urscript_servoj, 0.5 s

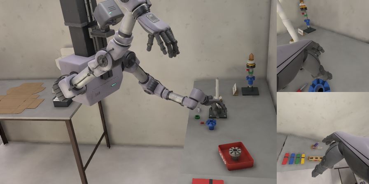R joints 117 -11 35 -2 -115 10, 607 -156 1542, 0 0 -100, 100 0 0, 96, tips 15 -12 123, 26 105 124, 5 106 125, -16 106 122, -40 102 103. L joints -8 37 90 -7 -60 115, 453 595 831, 50 -1 -87, -1 -100 0, 78, tips 15 0 125, 25 -93 126, 5 -93 125, -11 -40 66, -27 -38 59. Torso joints 470. Base. Camera 1262 -999 1912, -62 65 -44, 76 64 -13
servoj([2.0459, -0.1858, 0.6067, -0.0348, -2.0094, 0.1686]) # right
rq_move(0) # right
set_thumb([0.015, -0.012, 0.123]) # right
set_index([0.026, 0.105, 0.124]) # right
set_middle([0.005, 0.106, 0.125]) # right
set_ring([-0.016, 0.106, 0.122]) # right
set_little([-0.040, 0.102, 0.103]) # right
servoj([-0.1375, 0.6407, 1.5740, -0.1182, -1.0508, 1.9984]) # left
rq_move(49) # left
set_thumb([0.015, 0.000, 0.125]) # left
set_index([0.025, -0.093, 0.126]) # left
set_middle([0.005, -0.093, 0.125]) # left
set_ring([-0.011, -0.040, 0.066]) # left
set_little([-0.027, -0.038, 0.059]) # left
set_torso([0.470])
set_base([0.000, 0.000, 0.0000])

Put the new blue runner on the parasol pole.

servoj([2.0436, -0.1863, 0.6115, -0.0351, -2.0126, 0.1688]) # right
servoj([-0.2666, 0.5953, 1.7646, -0.2025, -1.1531, 2.0672]) # left
set_thumb([0.015, -0.001, 0.125]) # left
set_base([0.000, 0.000, 0.0001])
